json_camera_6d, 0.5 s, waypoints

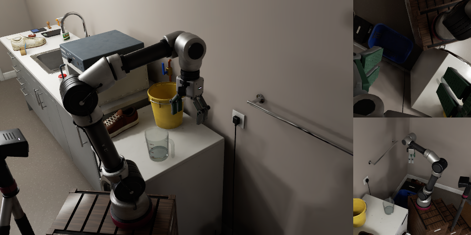R 44 -7 1136, 0 87 49, -77 -31 55, 100. Camera 1089, -5 -84 -54
{"arm": {"position": [0.044, -0.007, 1.136], "rotation": [-0.633, 0.377, -0.676, -0.774, -0.310, 0.552], "gripper": 0.100}}

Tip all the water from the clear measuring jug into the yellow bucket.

{"arm": {"position": [-0.023, 0.015, 1.299], "rotation": [-0.951, 0.068, -0.303, -0.291, -0.536, 0.793], "gripper": 0.100}}
